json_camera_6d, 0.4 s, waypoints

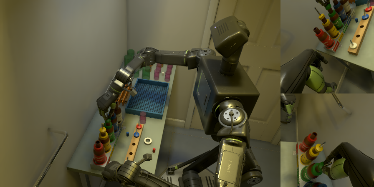R -160 116 1142, -7 78 62, -78 35 -52, 0, tips 15 36 124, 17 55 125, 7 45 65, -10 43 58, -22 41 52. L -95 357 972, -1 77 64, 67 48 -57, 41, tips 15 -8 124, 15 -85 125, 6 -44 75, -10 -40 66, -21 -39 59. Base. Camera 1021, 2 -77 -64
{"right": {"position": [-0.160, 0.116, 1.142], "rotation": [0.628, 0.517, -0.582, -0.776, 0.351, -0.524], "gripper": 0.000, "thumb": [0.015, 0.036, 0.124], "index": [0.017, 0.055, 0.125], "middle": [0.007, 0.045, 0.065], "ring": [-0.010, 0.043, 0.058], "little": [-0.022, 0.041, 0.052]}, "left": {"position": [-0.095, 0.357, 0.972], "rotation": [0.746, -0.419, 0.518, 0.666, 0.483, -0.569], "gripper": 0.041, "thumb": [0.015, -0.008, 0.124], "index": [0.015, -0.085, 0.125], "middle": [0.006, -0.044, 0.075], "ring": [-0.010, -0.040, 0.066], "little": [-0.021, -0.039, 0.059]}, "base": [0.000, 0.000, 0.000]}

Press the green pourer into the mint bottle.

{"right": {"position": [-0.162, 0.118, 1.144], "rotation": [0.627, 0.516, -0.584, -0.777, 0.354, -0.521], "gripper": 0.000, "thumb": [0.015, 0.041, 0.123], "index": [0.017, 0.050, 0.124], "middle": [0.007, 0.045, 0.064], "ring": [-0.010, 0.043, 0.056], "little": [-0.022, 0.041, 0.051]}, "left": {"position": [-0.097, 0.358, 0.973], "rotation": [0.746, -0.420, 0.517, 0.666, 0.481, -0.570], "gripper": 0.040, "thumb": [0.015, -0.008, 0.124], "index": [0.015, -0.085, 0.125], "middle": [0.006, -0.044, 0.075], "ring": [-0.010, -0.039, 0.066], "little": [-0.021, -0.039, 0.059]}, "base": [0.000, 0.000, 0.001]}
